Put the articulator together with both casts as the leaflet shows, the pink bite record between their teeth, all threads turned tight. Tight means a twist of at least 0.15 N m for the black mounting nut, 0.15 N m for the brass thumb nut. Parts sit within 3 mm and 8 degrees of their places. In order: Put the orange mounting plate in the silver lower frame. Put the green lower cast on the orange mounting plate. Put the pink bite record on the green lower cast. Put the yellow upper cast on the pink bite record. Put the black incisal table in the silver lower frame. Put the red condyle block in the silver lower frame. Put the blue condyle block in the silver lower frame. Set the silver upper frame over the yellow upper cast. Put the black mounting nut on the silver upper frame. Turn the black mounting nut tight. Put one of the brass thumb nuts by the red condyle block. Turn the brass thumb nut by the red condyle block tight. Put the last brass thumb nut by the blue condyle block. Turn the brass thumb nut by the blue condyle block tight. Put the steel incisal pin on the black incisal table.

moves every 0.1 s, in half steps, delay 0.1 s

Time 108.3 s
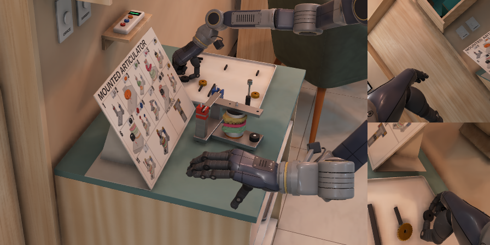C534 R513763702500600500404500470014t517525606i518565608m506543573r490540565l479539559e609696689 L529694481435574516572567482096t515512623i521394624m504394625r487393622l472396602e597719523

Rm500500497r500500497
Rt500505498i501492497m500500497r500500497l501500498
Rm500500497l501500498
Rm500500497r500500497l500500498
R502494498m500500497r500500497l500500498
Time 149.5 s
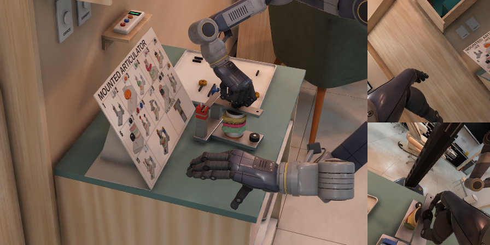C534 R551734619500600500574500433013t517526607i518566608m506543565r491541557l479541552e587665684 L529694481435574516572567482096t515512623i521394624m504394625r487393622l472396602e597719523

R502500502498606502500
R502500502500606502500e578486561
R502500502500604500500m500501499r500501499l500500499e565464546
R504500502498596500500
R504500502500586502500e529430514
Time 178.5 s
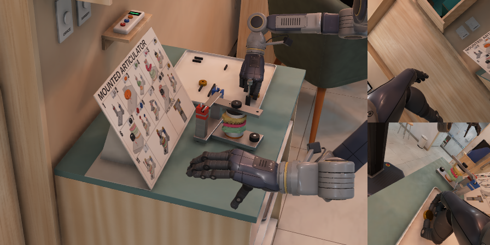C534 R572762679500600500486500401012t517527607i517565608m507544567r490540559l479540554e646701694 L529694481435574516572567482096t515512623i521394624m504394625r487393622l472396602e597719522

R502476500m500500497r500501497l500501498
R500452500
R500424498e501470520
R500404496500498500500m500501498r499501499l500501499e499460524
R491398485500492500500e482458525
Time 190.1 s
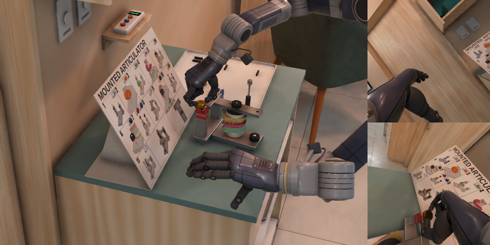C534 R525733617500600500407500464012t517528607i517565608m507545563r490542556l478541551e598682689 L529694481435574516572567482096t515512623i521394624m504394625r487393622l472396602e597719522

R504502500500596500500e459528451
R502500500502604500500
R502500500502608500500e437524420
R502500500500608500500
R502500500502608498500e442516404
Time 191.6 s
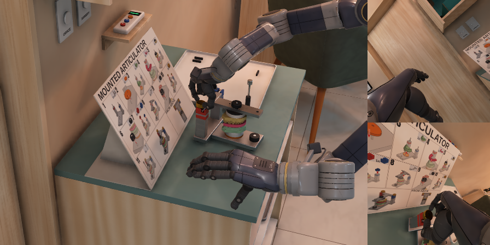C534 R525733617500600500440500580014t517526607i517567609m507545563r490541556l478541551e580691663 L529694481435574517572567482096t515512623i521394624m504394625r487393622l472396602e597719522

R502500502500412500500t499494501i499506499m500500502r500500501l500499501
R502498504500394500500t500497499m500499506r500500504l501498503e555480591
R502498502498390500500t500499499i500502499r500499503l500498505
R502498500498390500500m500500506r500499506e559470578
R500498500498392500500m500500506l500500502e546452565
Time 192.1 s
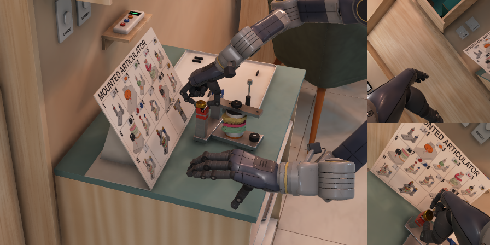C534 R525734617501600501400501499021t516522606i517572608m507544569r490540560l478539556e593685684 L529694481435574517572567482096t515512623i521394624m504394625r487393622l472396602e597719522

R500498500498404500500r500500504l501500502
R500496502498418502500r500500502e517466525
R500496500498424502500r500500502
R498496500498424500500r500500502l500500502
R498496500498424500500
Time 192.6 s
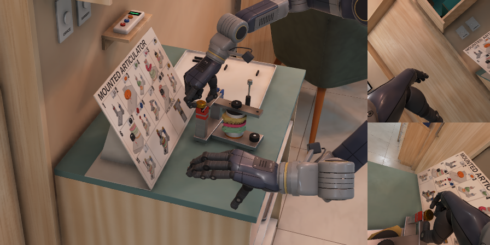C534 R525733617501600501431501428021t516522606i517572608m507543574r490540565l479539558e597677690 L529694481435574517572567482096t515512623i521394624m504394625r487393622l472396602e597719522

R502498498498422500500m499500501
R502498498498416500500
R502498498500408500500e447502451
R502500498500398502500
R502498498500392502500
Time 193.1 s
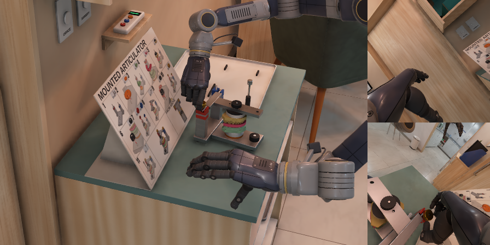C534 R525733616500600500506500400021t516522606i517572608m506543574r490540566l478539559e586680680 L529694481435574516572567482096t515512623i521394624m504394625r487393622l472396602e597719522

R504500498500390500500e422466405
R502498498500390500500
R502496498502392500500e435462380
R504498498502396500500
R504496502502432500500
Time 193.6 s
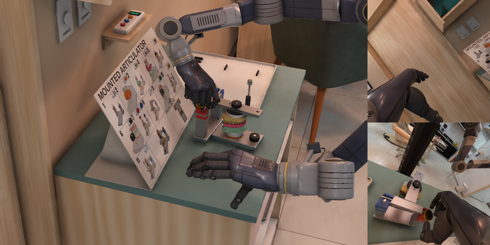C534 R525733616500600499588499452021t516522606i517572608m506543574r490540566l478539559e569672652 L529694481435574516572567482096t515512623i521394624m504394625r487393622l472396602e598719523

R504498502502474500500
hold
R502500504
hold
Rt500503500i500497500
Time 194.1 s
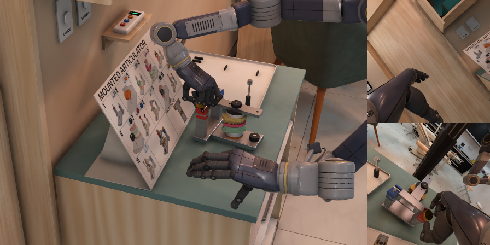C534 R525733616500600499593499463021t516522606i517572608m506543574r490540566l478539559e568671649 L529694481435574516572567482096t515512623i521394624m504394625r487393622l472396602e598719522

Rt501505500i501495500
R504500502
R504500504502502502500i501495500
Rt500502500i500495500
R504498502500502500500i499500500
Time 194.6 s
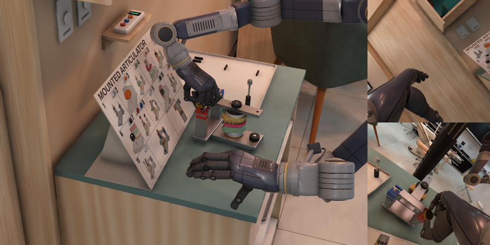C534 R525733616500600501592501462013t517527607i518566608m506543574r490540566l478539559e568671650 L529694481435574517572567482096t515512623i521394624m504394625r487393622l472396602e598719522

hold
R502500500500502500500t500500499i501497499m500500499
R502500500500502500500t500503498i501493497m501500497r500500497l500501498
Rt501506497i502491496l501500497
R502498500500506500500i501492497m500500497r500500497l501501497
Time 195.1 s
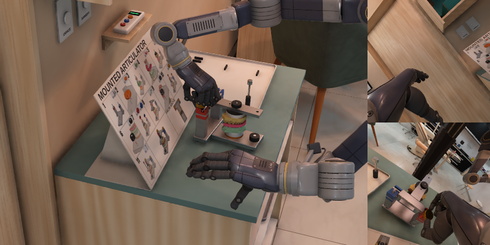C534 R525733616500600500592500460012t517527606i518566607m506543572r490540564l478540557e568671650 L529694481435574517572567482096t515512623i521394624m504394625r487393622l472396602e598719522

R502500502500540500500t501507498i502491497m500500497r500500497l501501498
R502500502500578502500i501491497m500500497r500500497l501501498e529516582
R502500504500598502500m500500497l500500498
R502500504498602500500m500500497r500500497l500500498e558524602
R502500504498604500500
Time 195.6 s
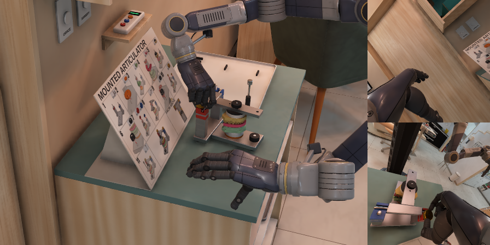C534 R525733616500600501547501412012t517528606i517565608m506544567r490540560l479540554e578676670 L529694481435574517572567482096t515512623i521394624m504394625r487393622l472396602e597719522

R502500502498604500500m500500497r500501497l500501498e569518586
R502500502500604500500
R502500502500602502500
R502500502498590502500m500501498r500501499l500501499e547486547
R502500502498580502500
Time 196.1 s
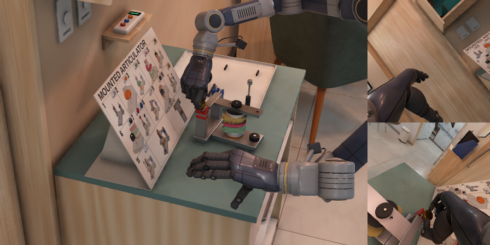C534 R525733617500600501457501410012t518528607i517565608m506544564r490541557l478541552e594676689 L529694481435574517572567482096t515512623i521394624m504394625r487393622l472396602e597719522

R502500502500574500500
R502500502500570500500m500501499r499501499l500500499e507482510
R502500502500568500500
R504500502500570500500
R504500500500576500500
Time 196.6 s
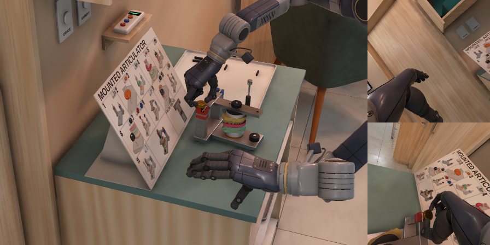C534 R525733617500600501410501455013t518528607i517565608m506545563r490542556l478542551e596672691 L529694481435574517572567482096t515512623i521394624m504394625r487393622l472396602e597719522

R502500500500584502500
R502500500500592502500e459532455
R502500500500598500500
R502500500500602500500e441526424
R502500500500602500500
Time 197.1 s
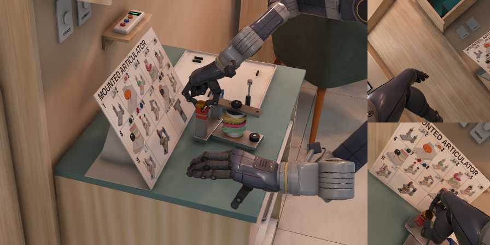C534 R525733617500600500408500539013t517527607i517565608m506545562r490542556l478542551e585680678 L529694481435574516572567482096t515512623i521394624m504394625r487393622l472396602e597719522

R502500500500602500500e447524409
R502500500502602500500
R502500500502574498500
R502500500500532498500
hold
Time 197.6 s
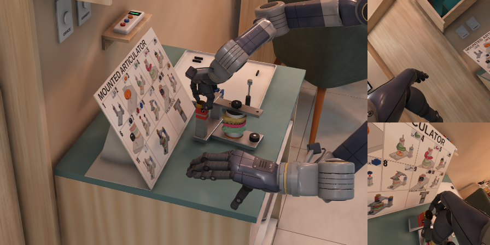C534 R526733617500600500456500590013t517527607i517565608m506545562r490542556l478542551e576685660 L529694481435574517572567482096t515512623i521394624m504394625r487393622l472396602e597719522

hold
R502500502500498498500t501506497i502493496
R502500502500496500500t500503499i501497499
R502500500500492500500t499500500i500501500
R500500500500482500500t499498500i499502500e503490514
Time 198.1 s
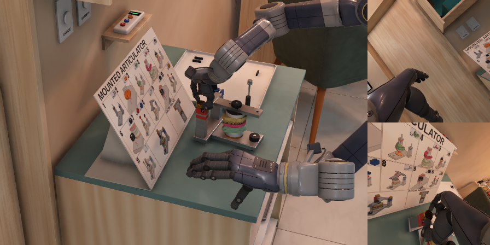C534 R526733617500600500453500588013t517527607i518565608m506545562r490542556l478542551e576685661 L529694481435574517572567482096t515512623i521394624m504394625r487393622l472396602e597719522

R500502502500450500500t499496501i499503500
R502500502500416500500t499495501i499504500e532480572
R502498502500402500500t500495501i500505500m500499504r500498502l500499501
R502498502500398500500t500498499m500499506r500498506l501498505e553476583
R502500500500398500500r500500505l500499504
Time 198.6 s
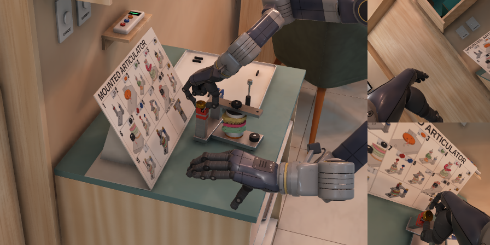C534 R525733617500600501406500535022t516521608i517571608m506544566r490541558l478541552e585680678 L529694481435574517572567482096t515512623i521394624m504394625r487393622l472396602e597719522

R502498500498400500500m500500506r500500503l501498504e556470568
R502498500498406500500m500500505r500500502l501499504
R500498500498414500500m500499505r500500502l501499504e528450538
R500498500498422500500r500500502
R498496500498428500500r500500502
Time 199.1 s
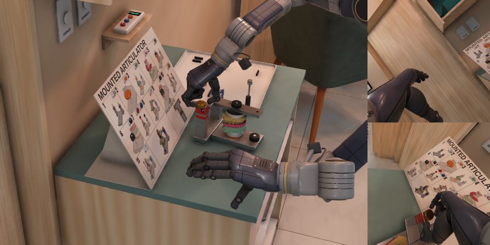C534 R525734617501600501412501453021t516522607i517572608m506543574r490541563l479539559e595669691 L529694481435574517572567482096t515512623i521394624m504394625r487393622l472396602e597719522

R500496500498432502500r500500502l500500501
R500496500498432502500r500500502
R500498498498428500500e489528485
R500498496500426500500r500499501
R500498498500418500500e462522462
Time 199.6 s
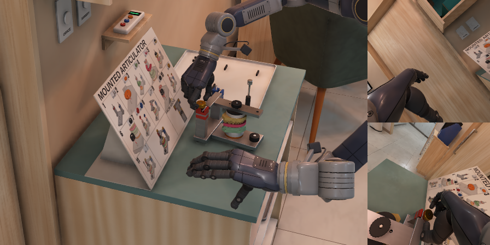C534 R525733617500600501459501409021t516522607i517572608m506543574r490541566l478539560e594674689 L529694481435574516572567482096t515512623i521394624m504394625r487393622l472396602e597719522

R502500498500408500500
R502498498500400500500e436504430
R504498498500398500500
R504498498500398500500
R504500498500398500500e430474394
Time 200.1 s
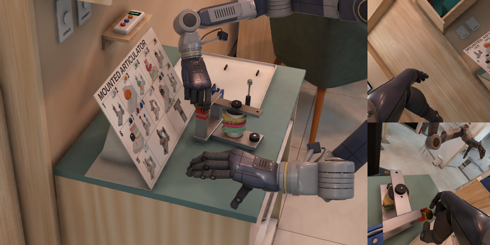C534 R525733616500600500547500412021t516522607i517572608m506543574r490540566l478539560e578675670 L529694481435574516572567482096t515512623i521394624m504394625r487393622l472396602e598719522

R502498498502398500500
R502496500502400502500
R504498500502430500500
R502498502504470500500
hold
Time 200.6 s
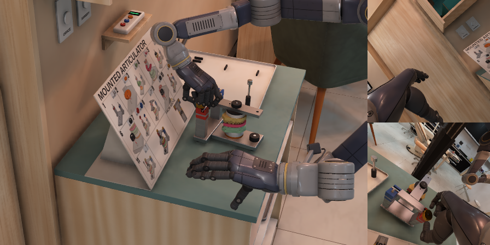C534 R525733616500600499593499463021t516522607i517572608m506543574r490540566l478539560e568670649 L529694481435574517572567482096t515512623i521394624m504394625r487393622l472396602e597719522

hold
hold
hold
R504500500t501505500i500494500
hold
